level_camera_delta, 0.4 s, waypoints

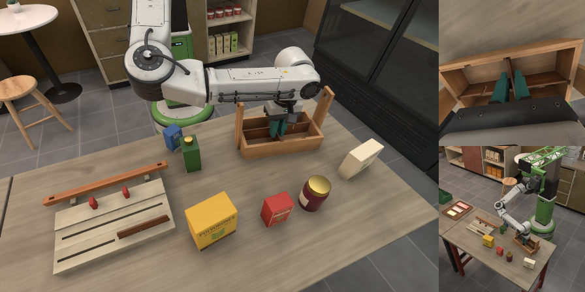R 176 517 514, 0 100 0, -99 0 -17, 17. Base. Camera 571, -1 75 66, 100 1 0

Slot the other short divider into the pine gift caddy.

R477430479495487497503
